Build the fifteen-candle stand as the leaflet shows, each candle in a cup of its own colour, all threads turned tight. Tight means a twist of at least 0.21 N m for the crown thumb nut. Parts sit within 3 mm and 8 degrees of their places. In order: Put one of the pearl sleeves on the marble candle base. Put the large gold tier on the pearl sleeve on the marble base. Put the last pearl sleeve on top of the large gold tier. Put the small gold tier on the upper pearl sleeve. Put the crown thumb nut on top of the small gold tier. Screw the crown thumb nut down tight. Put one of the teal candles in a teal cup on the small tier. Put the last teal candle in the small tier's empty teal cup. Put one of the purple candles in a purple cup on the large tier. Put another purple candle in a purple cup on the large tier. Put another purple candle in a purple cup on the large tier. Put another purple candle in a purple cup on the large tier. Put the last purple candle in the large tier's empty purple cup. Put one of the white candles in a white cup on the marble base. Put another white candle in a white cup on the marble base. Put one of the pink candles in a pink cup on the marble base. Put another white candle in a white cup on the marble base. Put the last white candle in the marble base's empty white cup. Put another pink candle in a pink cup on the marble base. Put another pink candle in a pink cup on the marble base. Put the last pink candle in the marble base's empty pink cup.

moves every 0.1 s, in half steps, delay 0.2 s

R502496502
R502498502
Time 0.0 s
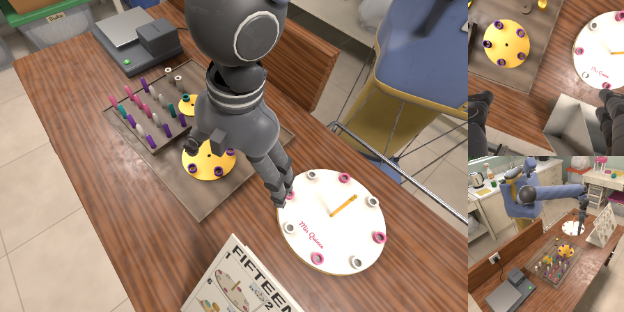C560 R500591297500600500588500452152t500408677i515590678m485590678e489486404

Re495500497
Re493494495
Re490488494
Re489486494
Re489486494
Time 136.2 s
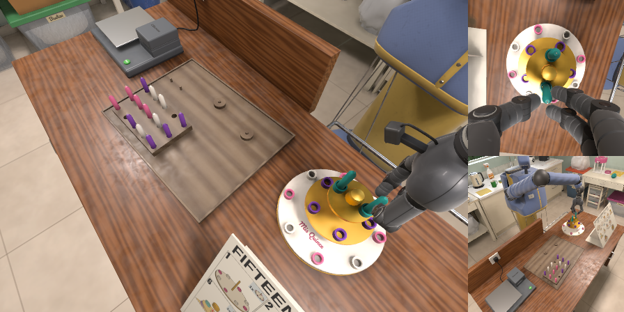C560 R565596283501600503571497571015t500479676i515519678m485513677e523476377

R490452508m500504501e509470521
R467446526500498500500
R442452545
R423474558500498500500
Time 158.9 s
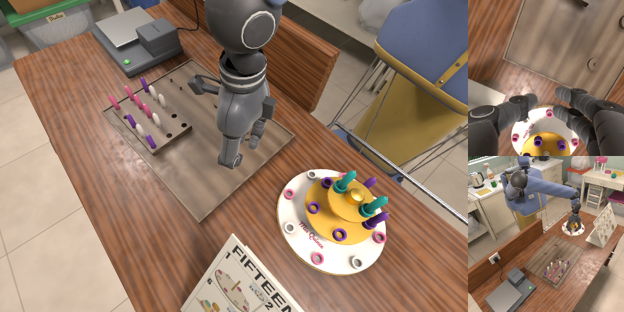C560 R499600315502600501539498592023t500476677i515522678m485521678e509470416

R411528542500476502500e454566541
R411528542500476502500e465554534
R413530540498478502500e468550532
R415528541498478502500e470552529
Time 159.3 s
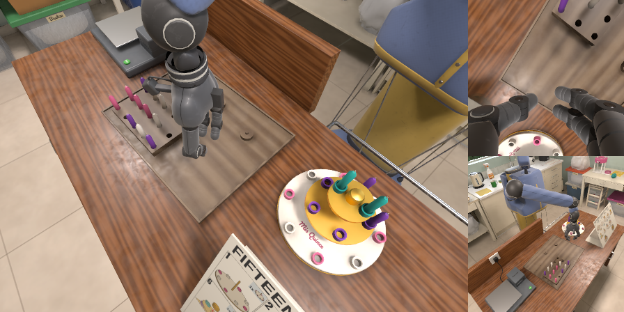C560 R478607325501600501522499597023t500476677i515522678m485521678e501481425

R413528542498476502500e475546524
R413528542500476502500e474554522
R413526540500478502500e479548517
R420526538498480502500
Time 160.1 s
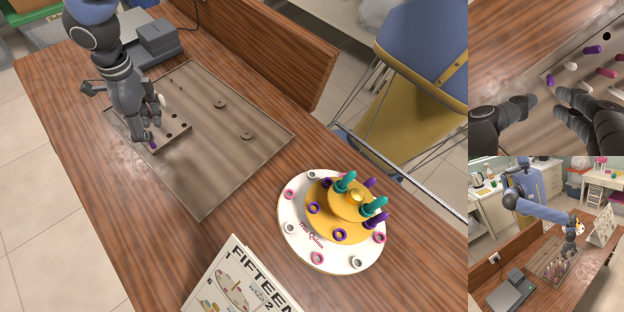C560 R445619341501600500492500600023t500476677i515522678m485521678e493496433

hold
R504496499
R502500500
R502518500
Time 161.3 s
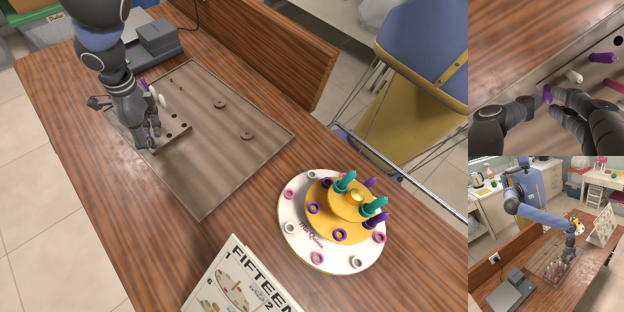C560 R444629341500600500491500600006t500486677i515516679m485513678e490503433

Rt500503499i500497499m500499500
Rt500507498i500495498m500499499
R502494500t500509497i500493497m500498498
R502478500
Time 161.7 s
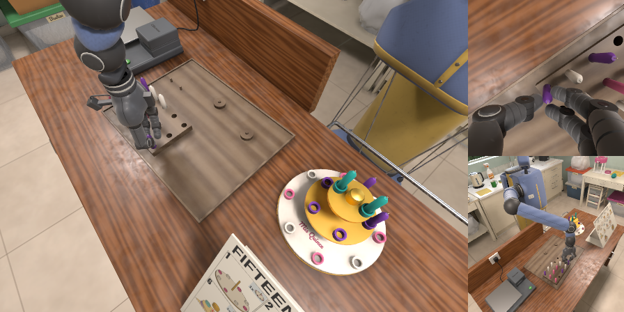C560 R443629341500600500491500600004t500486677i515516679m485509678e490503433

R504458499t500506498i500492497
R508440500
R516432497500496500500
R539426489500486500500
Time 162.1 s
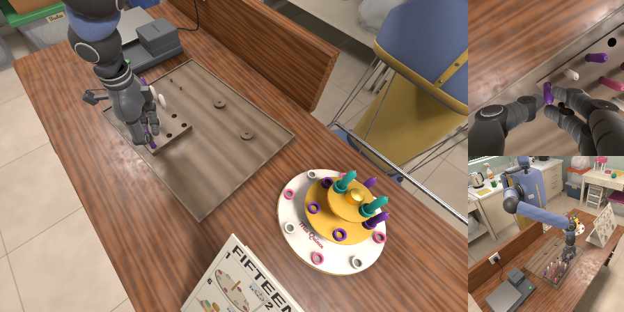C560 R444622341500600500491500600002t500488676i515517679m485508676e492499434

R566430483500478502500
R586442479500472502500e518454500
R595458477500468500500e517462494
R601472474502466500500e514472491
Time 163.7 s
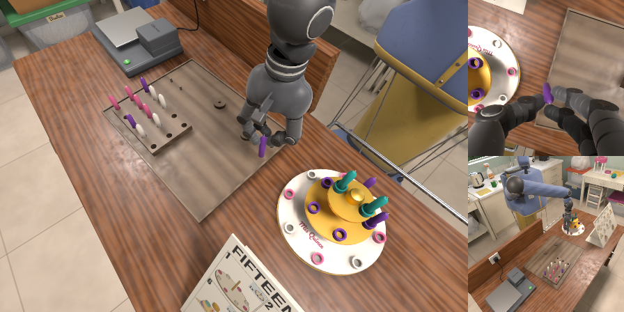C560 R523603321497600500414497551002t500488676i515517679m485508676e506474419

R605498473502464500500e524486443
R603498473502464500500e526488443
R597498476502468500500e525492445
R576498481500476498500e520496459
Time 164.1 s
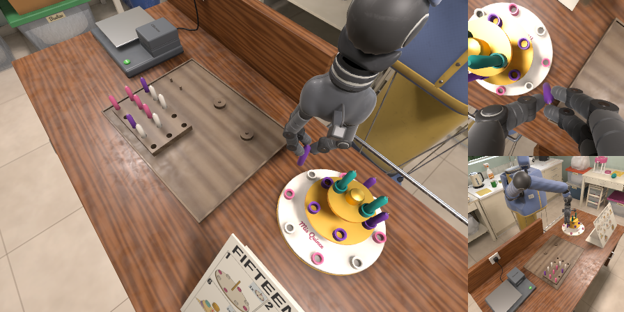C560 R545603315496600500404496526002t500488676i515517679m485508676e512470407

R552498486500484498500
R525498494500492498500
hold
R502498500
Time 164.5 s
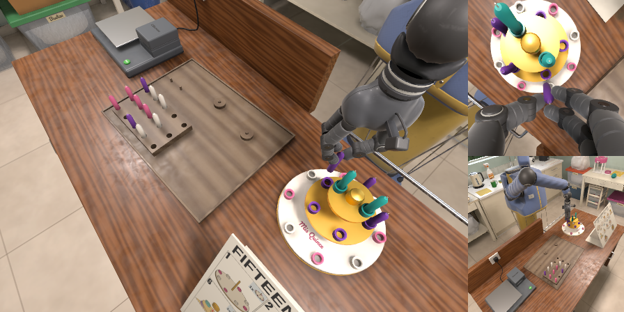C560 R557603312496600499401496513002t500488676i515517679m485508676e516468400

hold
R503498495
R499502478502500502500
R496506462503500503500
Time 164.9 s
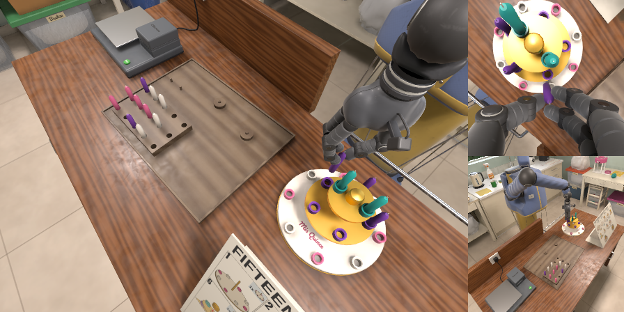C560 R557603312497600499401497513002t500488676i515517679m485508676e516468400

R498510472
R500512490
R500512502
R502512502
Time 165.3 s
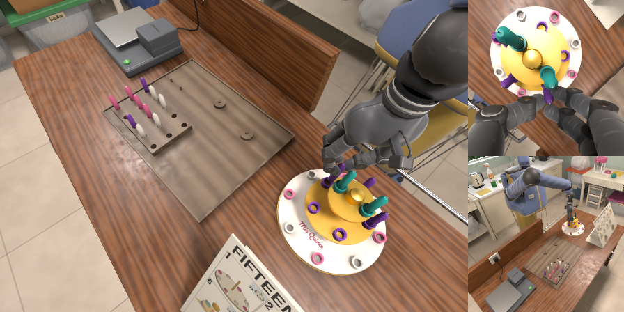C560 R556606307495600501401495513002t500488676i515517679m485508676e517470394

R502514500
R504516499
R504516499
R504516499
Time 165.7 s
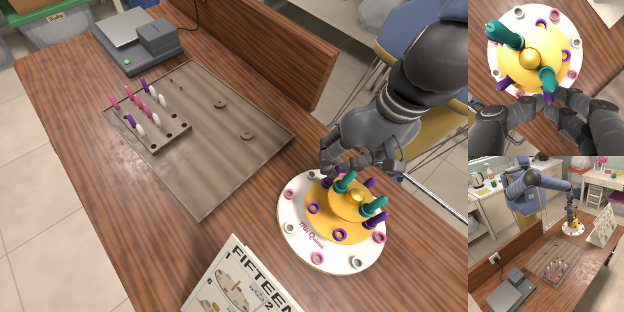C560 R555609307495600501401495513002t500488676i515517679m485508676e516472393

R502510500
hold
hold
hold
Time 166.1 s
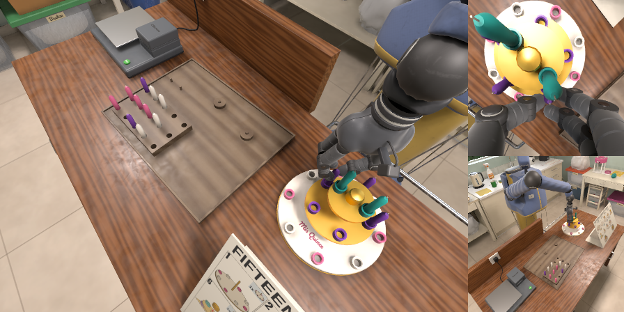C560 R555612307495600500401495513002t500488676i515517679m485508676e516474392

hold
R502496500t500503499i500493498
Rt500501500i500498499
R504496499t500499500i500501500m500501500
Rt500498500i500502500m500503500
Rt500497499i500503499m500504500
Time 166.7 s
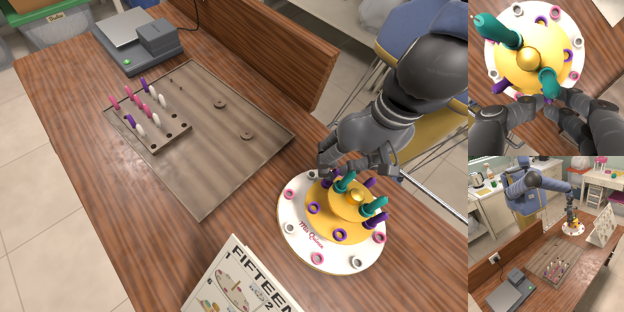C560 R555611307495600500401495513003t500487677i515518679m485508676e516474392

Rt500496499i500504499m500505500
R502492500t500491500i500506500m500510501
R502484500i500503500m500510501
R496466501500502500500i500500499m500508501
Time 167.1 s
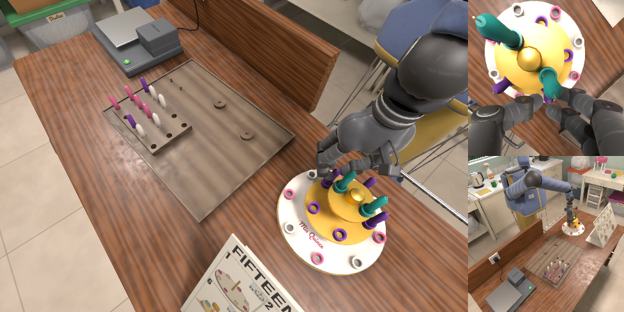C560 R555611307495600500401495513014t500481676i515522678m485514677e516473392

R487450505500506500500i500499500m500504501
R465444516500518500500i500499500e496474546
R440448524500530500500e487480560
R424464529500536500500e477496564
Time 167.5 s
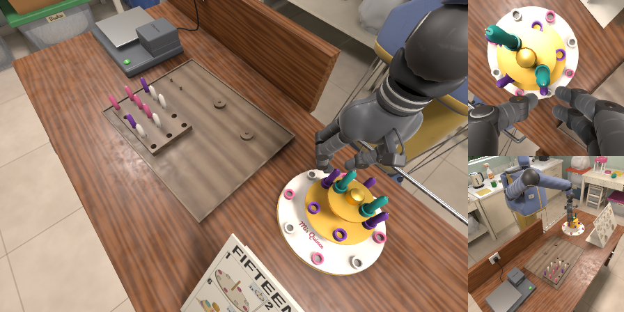C560 R551602308495600500402495519023t500476677i515523678m485521678e516468399

R419482530498538500500e473508561
R421496530498538500500e471514555
R423502531500538500500
R423508531500538500500
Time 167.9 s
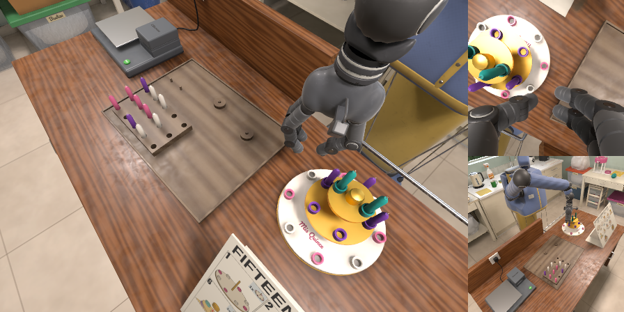C560 R534597315496600500411497546023t500476677i515522678m485522678e511468413

R421510530498538500500
R421512532498538502500
R421514532500538502500
R421516530500538500500e480526537
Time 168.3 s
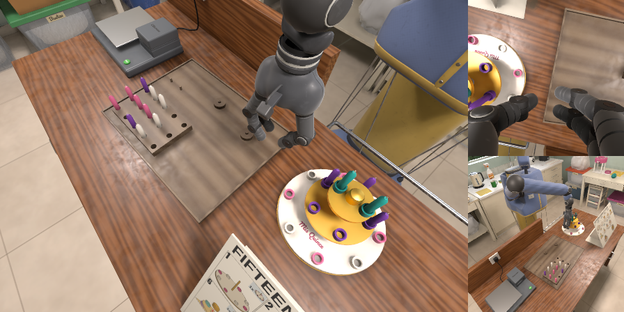C560 R516600322497600500428498569023t500476677i515522678m485522678e505474423

R421516530498538500500
R421514532498538502500
R423514531500538502500
R421516530500538500500
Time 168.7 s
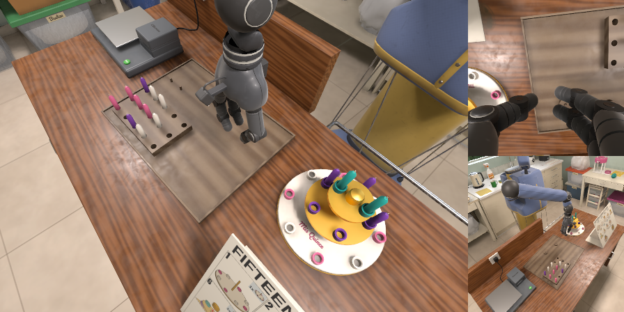C560 R498604330498600500451499587023t500476677i515522678m485522678e500479432

R421516530498538500500
R421514532498538502500e485526526
R423514531500536502500e488524519
R421514530500538500500e485528518
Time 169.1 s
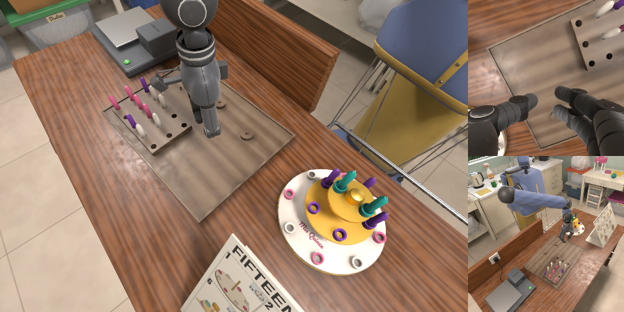C560 R480608337499600500478500598023t500476677i515522678m485522678e497485439

R421516530500538500500
R421514530500538502500
R421514532498538502500
R421514532498538502500
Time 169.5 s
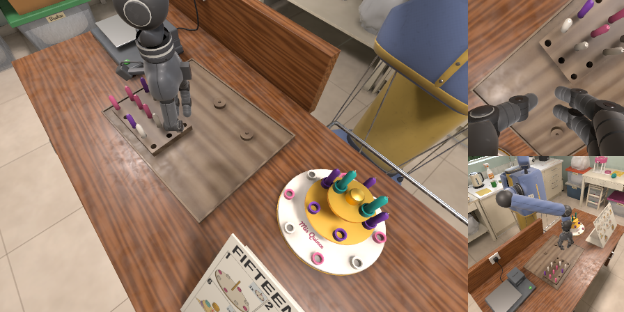C560 R462611344500600500506500600023t500476677i515522678m485522678e494491443

R421516532500538502500
R419514530500538502500
R421514530500538500500
R423514531500538500500e492528490
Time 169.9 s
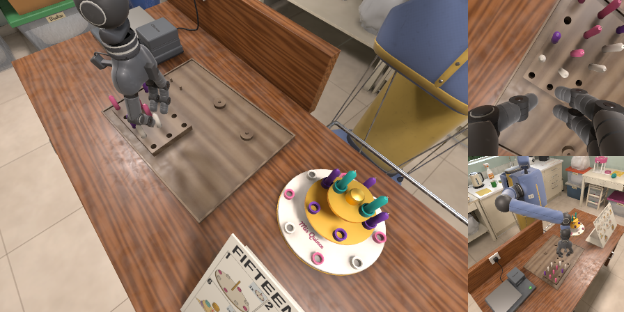C560 R444615351500600500535500594023t500476677i515522678m485522678e491498445

R426514529500536502500
R443510521500528502500
R462504514500518502500
R483500508
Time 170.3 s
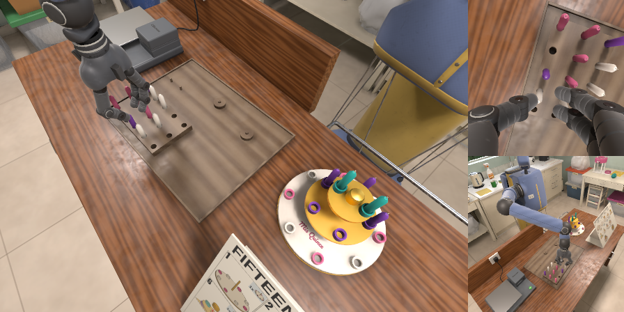C560 R428619357501600500558500582023t500476677i515522678m485522678e490503443

R497498503500502502500
hold
hold
R502520502
R502540502t500504500i500495500m500496500
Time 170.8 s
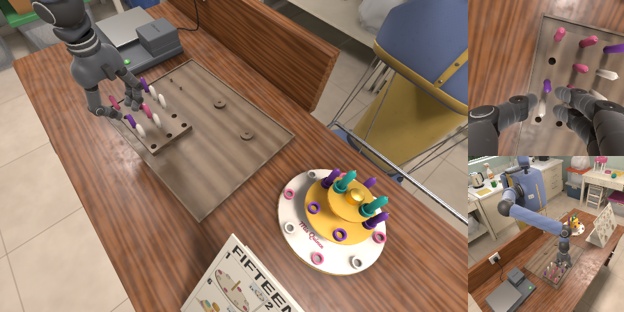C560 R426619358500600500561500580023t500476677i515522678m485522678e490504443

R502546502t500505500m500495500
R502534500t500505500i500495500m500495500
R504518499t500505500i500495500m500495500
Rt500505500i500495500m500495500
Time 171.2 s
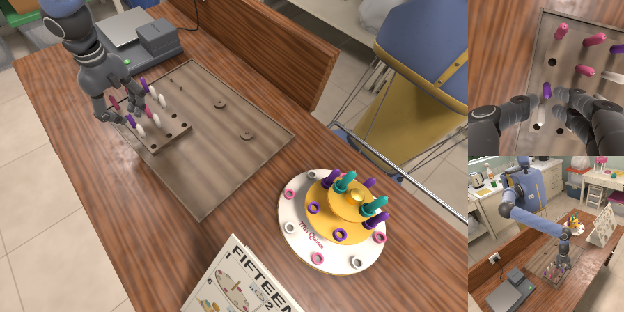C560 R425628358500600500560500580015t500480677i515518678m485518678e488509443

Rt500505500i500494500m500495500
Rt500500499i500499500m500495500
Rt500499499m500495500
Rm500495500
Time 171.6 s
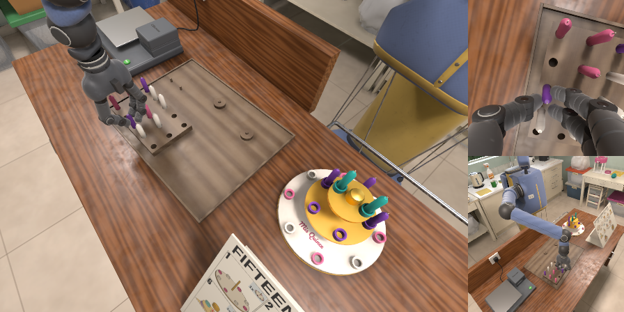C560 R426629358500600500560500580007t500484677i515515679m485512678e488509443

Rt500505499i500495498m500499499
R502494500t500508498i500493498m500498498
R502476500
R504456499i500493497
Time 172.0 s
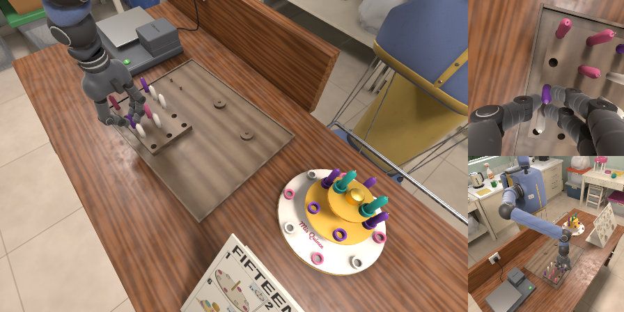C560 R425629358500600500560500580005t500484676i515515679m485508678e488509443

R506438499500502500500i500492497
R511428495500504500500
R525416484500508500500e512460491
R543412470500514500500
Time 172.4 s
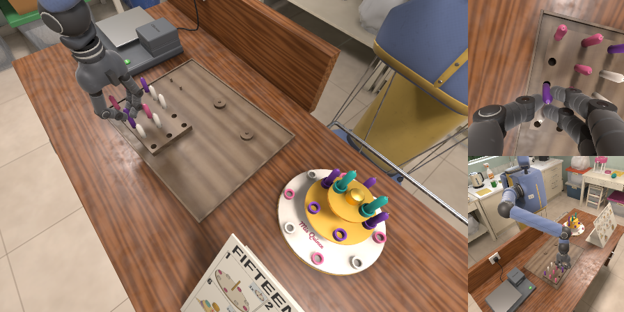C560 R426620358500600500561500579003t500486676i515515679m485507676e490503444

R560422458502522500500
R575440449502528498500e517458474
R584460443500532498500e516460470
R589472439500534498500
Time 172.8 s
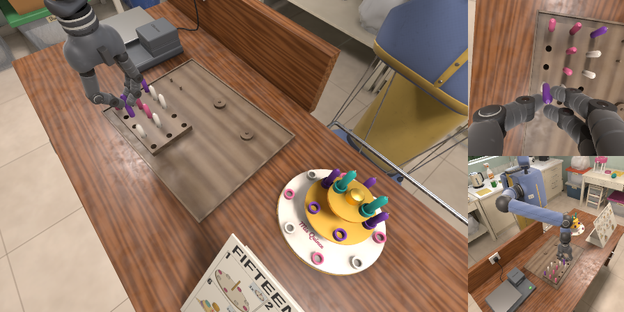C560 R436603351500600500571500570003t500486676i515515679m485507676e493493442

R591486441500534498500e507488468
R589492439500534498500e512480461
R591496439500534498500e507490457
R593500439502534498500
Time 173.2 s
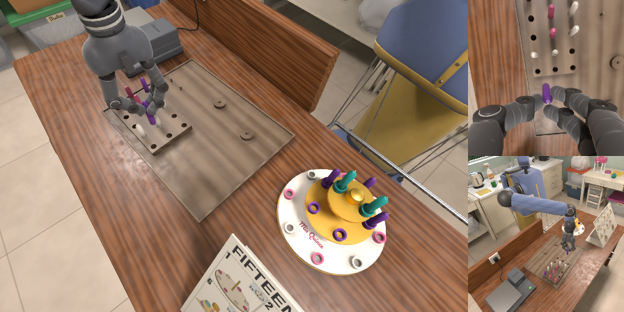C560 R454598338500600499587500550003t500486676i515515679m485507676e496487437

R593504439500534498500e499512459
R589504439500534498500e510492455
R591500439500534498500e514488450
R593500439500534498500e507502449
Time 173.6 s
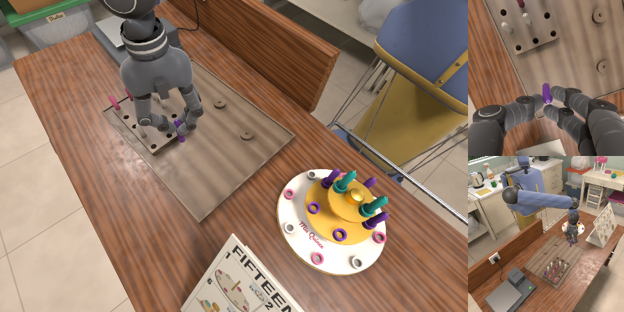C560 R474599325500600499597500526003t500486676i515515679m485507676e498486427

R591502439500534498500e501518451
R591502439500534498500e503520448
R591502439500534498500e508512445
R593504439500534498500e523490438
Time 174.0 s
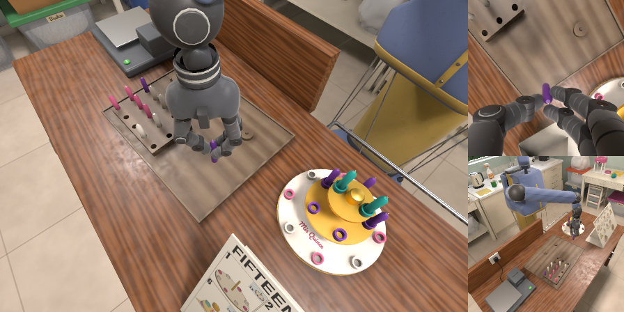C560 R493600311501600499600499500003t500486676i515515679m485507676e500486416

R591502439500534498500e527488435
R591500439500534498500e519506436
R591502439500534498500e513520438
R591504439500534498500e514524435
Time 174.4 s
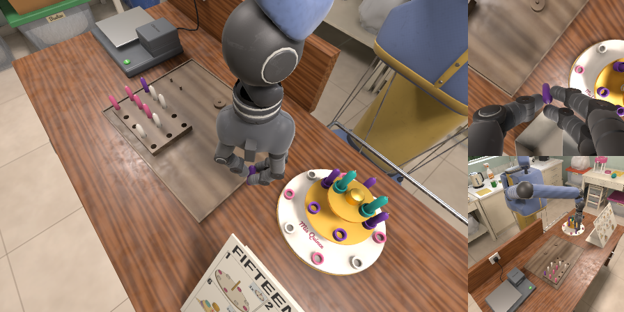C560 R513601297501600499597498475003t500486676i515515679m485507676e505484402

R591502439500534498500e520522432
R591502437500534498500e522524432
R589502439500534498500e534504431
R584502445500532498500e543488435
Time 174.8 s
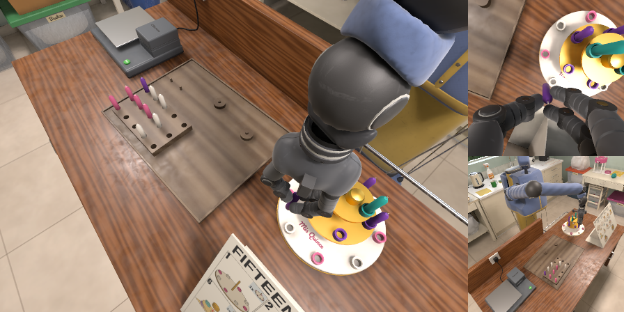C560 R532602284502600498587497451003t500486676i515515679m485507676e510488387

R568500456500524498500e534494450
R546502469500516498500
R521500485500510498500
R507498496
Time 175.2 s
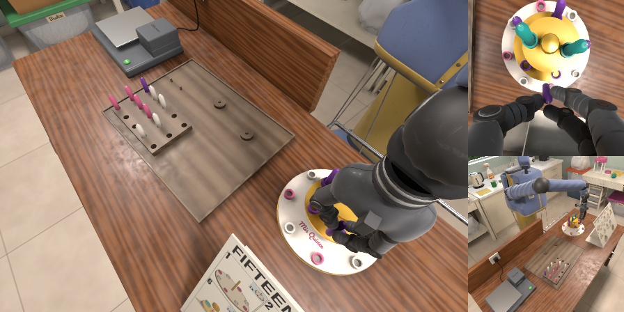C560 R548603273503600498575497433003t500486676i515515679m485507676e517487376

hold
hold
R519504512
R532510524
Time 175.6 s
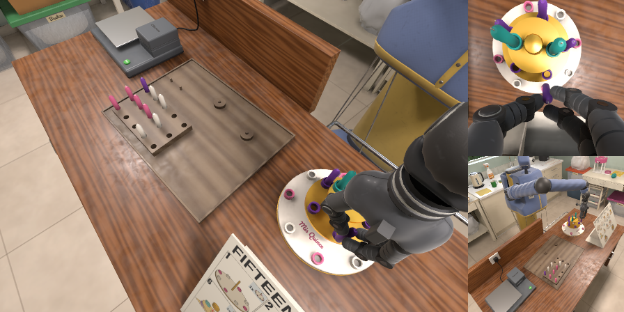C560 R549603272504600498572496431003t500486676i515515679m485507676e517487375

R524512517
R510512506
R504514499
R502514500
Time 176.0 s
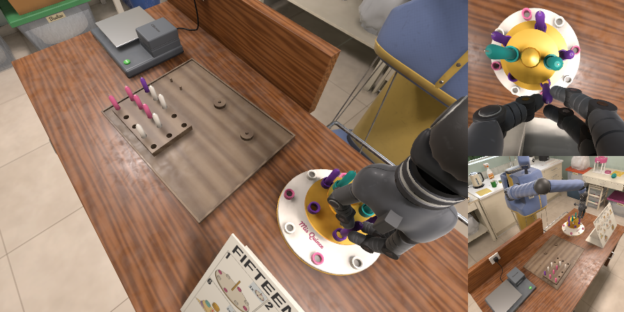C560 R553605275503600498573496431003t500486676i515515679m485507676e516489376

R502514500
R502516500
R504516499
R504514499e501508494
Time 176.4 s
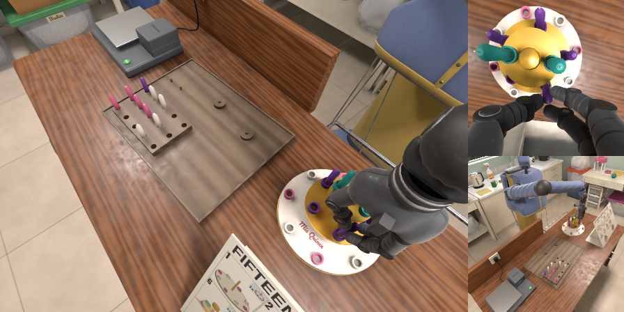C560 R553609275504600498573496431003t500486676i515515679m485507676e515491376

R504508499
hold
hold
hold
